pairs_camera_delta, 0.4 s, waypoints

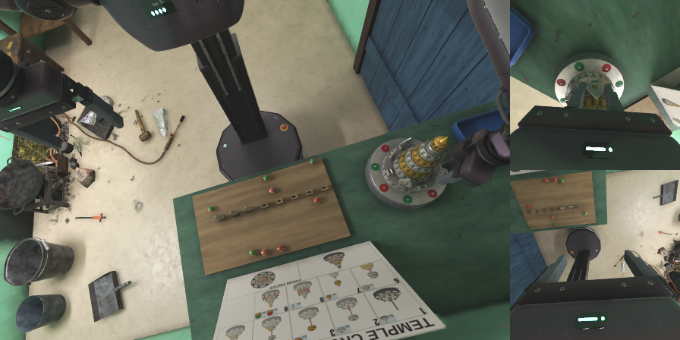R -289 -66 427, 19 31 93, -95 28 10, 110. L 466 7 616, 0 34 94, -54 79 -28, 36. Base. Camera 778, -19 -31 -93

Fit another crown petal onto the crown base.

R: position x=+0 y=+0 z=+0 | L: position x=-30 y=+12 z=-57 rotation rx=-0.3 ry=+3.2 rz=+2.2 | base forward=+0 left=+0 turn_left=+0.0
